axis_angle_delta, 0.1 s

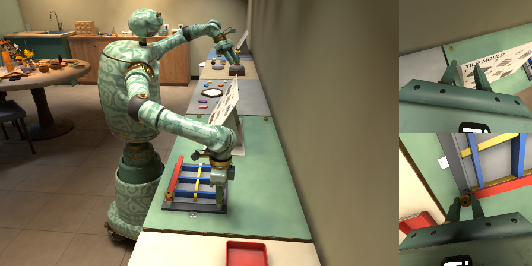R 352 -711 65, 0 -1 -100, 30 96 -1, 25. L 555 48 333, 47 -43 -77, -67 -74 0, 40. Base. Camera 220 -1408 652, 9 89 -45, 99 -11 -2

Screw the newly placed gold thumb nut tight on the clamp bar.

right position: 0.2 0.0 0.1; rotation: 0.00 0.00 -1.00 10.0; gripper: 3.5
left position: 0.0 0.0 0.0
base: 0.0 0.0 0.0
